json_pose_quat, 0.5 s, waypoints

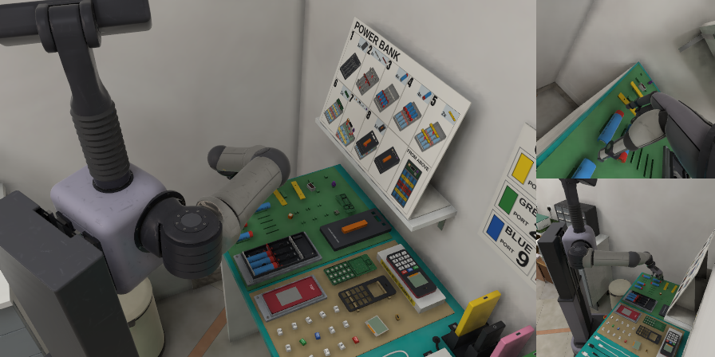R 527 82 34, -1 0 -100, 88 -48 -1, 55, tips 12 -7 104, 13 85 105, 5 37 62, -8 34 56. Base. Camera -285 -596 1052, 59 45 -67, 61 -79 0
{"arm": {"position": [0.527, 0.082, 0.034], "rotation": [0.002, -0.860, -0.510, 0.005], "gripper": 0.055, "thumb": [0.012, -0.007, 0.104], "index": [0.013, 0.085, 0.105], "middle": [0.005, 0.037, 0.062], "ring": [-0.008, 0.034, 0.056]}, "base": [0.000, 0.000, 0.000]}

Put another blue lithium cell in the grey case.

{"arm": {"position": [0.527, 0.082, 0.021], "rotation": [0.002, -0.860, -0.510, 0.003], "gripper": 0.048, "thumb": [0.012, -0.002, 0.104], "index": [0.013, 0.080, 0.105], "middle": [0.005, 0.037, 0.061], "ring": [-0.008, 0.034, 0.055]}, "base": [0.000, 0.001, 0.000]}
